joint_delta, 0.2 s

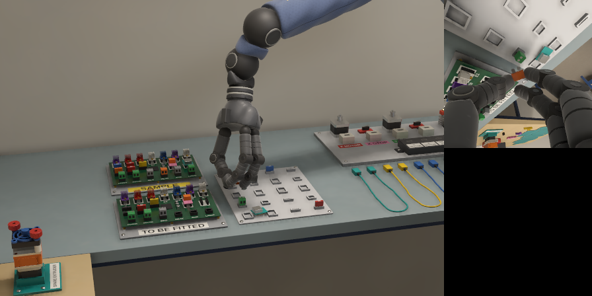R joints 115 33 -122 99 -45 37 -3, 768 -54 67, -18 45 -88, -95 14 26, 5, tips 0 -16 176, 15 18 178, -15 5 176. Torso joints 525. Base. Camera 6 1234 774, 48 -79 -39, -85 -52 -1

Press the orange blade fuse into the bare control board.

R506524468512511601357495t500505498i500493497m500500500 B500500500
